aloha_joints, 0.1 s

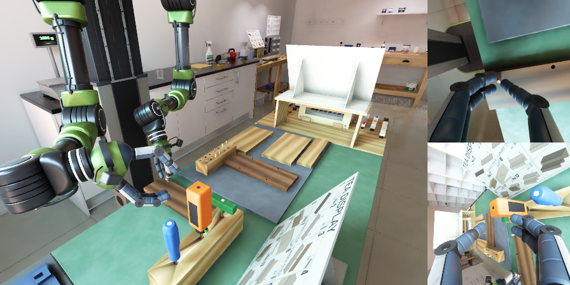R joints 39 8 92 99 -103 85, 536 -301 246, 51 68 -53, -3 -61 -80, 41, tips 0 -30 145, 12 28 147, -12 28 147. L joints -66 -4 100 -29 -74 -130, 284 -112 44, -4 6 -100, 95 -30 -6, 6, tips 0 11 145, 12 -12 147, -12 -11 146. Torso joints 727. Base. Camera 847 -538 534, -55 70 -46, 79 61 -1
[-1.150, -0.075, 1.753, -0.512, -1.284, -2.260, 0.04, 0.000, 0.011, 0.145, 0.012, -0.012, 0.147, -0.012, -0.011, 0.146, 0.678, 0.146, 1.612, 1.724, -1.803, 1.492, 0.32, 0.000, -0.030, 0.145, 0.012, 0.028, 0.147, -0.012, 0.028, 0.147, 0.727, 0.000, 0.000, 0.000]

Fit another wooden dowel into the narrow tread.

[-1.150, -0.075, 1.753, -0.512, -1.284, -2.261, 0.10, 0.000, 0.014, 0.145, 0.012, -0.015, 0.147, -0.012, -0.014, 0.146, 0.678, 0.146, 1.612, 1.724, -1.803, 1.492, 0.33, 0.000, -0.030, 0.145, 0.012, 0.028, 0.147, -0.012, 0.028, 0.147, 0.727, 0.000, 0.000, 0.000]
